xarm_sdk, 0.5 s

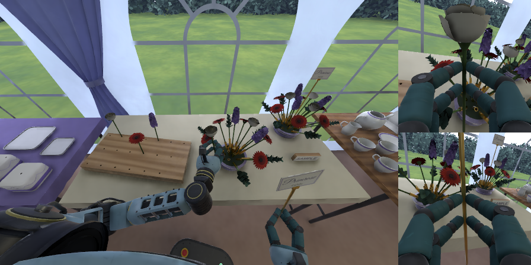R 290 -209 194, 100 0 -3, 1 -98 18, 2, tips 19 -10 132, 19 8 132, -19 10 131, -19 -9 132. L 468 43 252, 99 -3 -15, 1 -97 26, 2, tips 19 8 131, 19 -10 131, -19 -10 131, -19 9 131. Base. Camera 129 19 682, 67 17 -72, 24 -97 0
right.set_servo_cartesian([289.8, -208.6, 193.7, 100.7, -79.3, 79.7])
right.set_gripper_position(14)
right.move_thumb(19.0, -9.7, 131.5)
right.move_index(18.6, 8.3, 132.4)
right.move_middle(-18.6, 9.6, 131.1)
right.move_ring(-18.6, -8.9, 131.7)
left.set_servo_cartesian([468.5, 43.4, 252.0, 119.9, -72.7, 59.3])
left.set_gripper_position(15)
left.move_thumb(18.9, 8.4, 131.0)
left.move_index(18.6, -9.8, 131.1)
left.move_middle(-18.6, -9.9, 130.7)
left.move_ring(-18.6, 8.7, 131.1)
base.move(0.0, 0.0, 0.0)

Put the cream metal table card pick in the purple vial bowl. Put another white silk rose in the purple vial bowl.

right.set_servo_cartesian([290.3, -209.2, 193.5, 100.1, -79.4, 80.2])
right.set_gripper_position(2)
right.move_thumb(19.3, -5.0, 129.2)
right.move_index(17.6, 1.4, 129.9)
right.move_middle(-19.6, 4.8, 129.4)
right.move_ring(-19.6, -3.8, 129.9)
left.set_servo_cartesian([584.9, 16.1, 253.3, 123.7, -72.2, 69.7])
left.set_gripper_position(0)
left.move_thumb(18.9, 4.9, 129.7)
left.move_index(18.6, -4.1, 128.8)
left.move_middle(-18.6, -5.3, 129.2)
left.move_ring(-18.6, 3.3, 128.8)
